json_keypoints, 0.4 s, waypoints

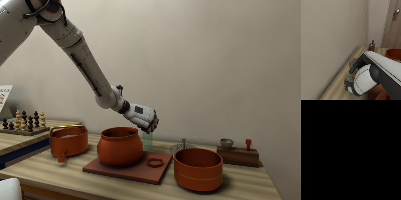R 735 356 119, 47 45 -76, 70 -72 1, 16, tips 22 41 176, 22 94 177, 9 61 101, -14 57 91, -30 56 82. Camera 204 -403 371, 58 80 -12, 81 -59 -2
{"arm": {"points": [678.3, 302.0, 209.9, 722.8, 369.1, 119.2, 747.6, 343.6, 119.5], "thumb": [21.6, 40.9, 176.0], "index": [22.0, 94.3, 177.2], "middle": [9.1, 61.3, 101.4], "ring": [-13.8, 56.9, 90.9], "little": [-30.0, 55.9, 81.7]}}

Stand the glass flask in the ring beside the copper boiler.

{"arm": {"points": [678.3, 301.9, 210.0, 725.5, 366.3, 119.2, 745.0, 346.2, 119.5], "thumb": [21.6, 46.6, 176.7], "index": [22.0, 88.2, 178.3], "middle": [9.0, 61.4, 105.1], "ring": [-13.8, 57.1, 93.8], "little": [-29.9, 55.8, 84.3]}}
